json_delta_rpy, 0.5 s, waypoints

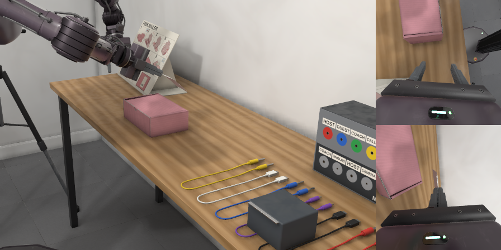R 562 87 1023, 82 33 -47, 44 18 88, 0. L 430 384 960, 8 -42 -91, -98 -18 0, 64. Base. Camera 438 -1462 1446, 14 92 -37, 99 -14 1

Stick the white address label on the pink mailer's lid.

{"right": {"position": {"x": -3.9, "y": 4.0, "z": 2.0}, "rotation": {"roll": -0.1, "pitch": -0.2, "yaw": 0.1}}, "left": {"position": {"x": -3.6, "y": 3.5, "z": 0.1}, "rotation": {"roll": -0.2, "pitch": -0.1, "yaw": 0.1}}, "base": {"forward": -0.8, "left": 0.7, "turn_left": 0.0}}
